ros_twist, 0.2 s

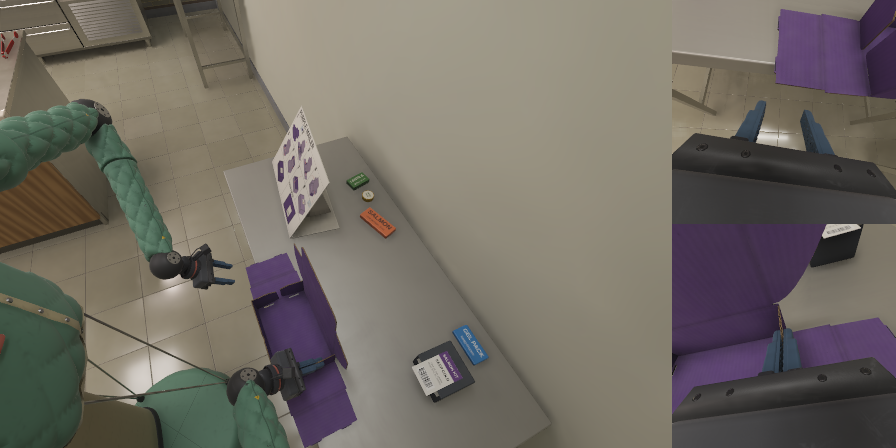R 589 -123 863, 88 1 -47, 1 -100 0, 2. L 423 270 823, 68 -6 -73, -11 -99 -3, 50. Base. Camera 529 -328 1814, 25 53 -81, 91 -41 2

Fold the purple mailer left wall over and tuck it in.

right_twist: {linear: {x: 0.000, y: 0.000, z: 0.000}, angular: {x: 0.00, y: 0.00, z: 0.00}}
right_gripper: {position: 0.000}
left_twist: {linear: {x: 0.103, y: 0.060, z: -0.131}, angular: {x: -0.13, y: -0.11, z: 0.43}}
left_gripper: {position: 0.050}
cmd_vel: {linear: {x: 0.000, y: 0.000}, angular: {z: 0.00}}
